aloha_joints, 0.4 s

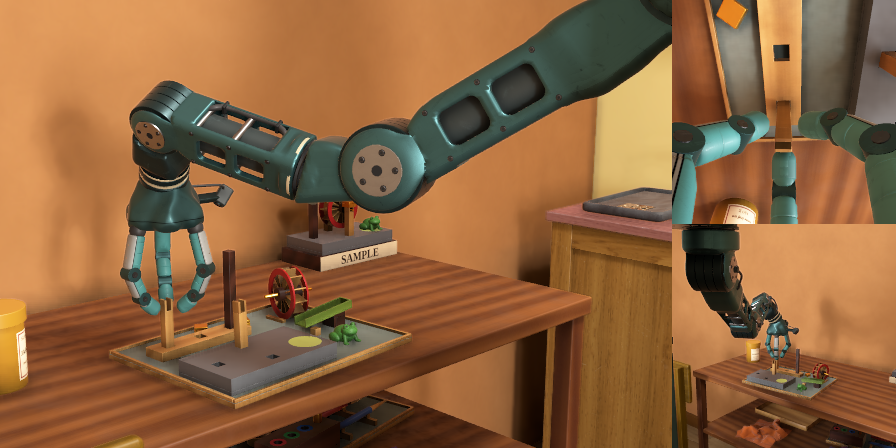R joints -43 50 56 -32 -82 -127, 546 361 79, 0 1 -100, -98 20 0, 25, tips 0 -21 153, 18 10 152, -18 10 152. Torso joints 544. Camera -563 690 412, 87 -44 -21, -45 -89 0
[-0.755, 0.878, 0.983, -0.554, -1.435, -2.223, 0.17, 0.000, -0.021, 0.153, 0.018, 0.010, 0.152, -0.018, 0.010, 0.152, 0.544]

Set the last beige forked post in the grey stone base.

[-0.755, 0.868, 0.955, -0.557, -1.402, -2.202, 0.17, 0.000, -0.021, 0.153, 0.018, 0.011, 0.152, -0.019, 0.011, 0.153, 0.544]
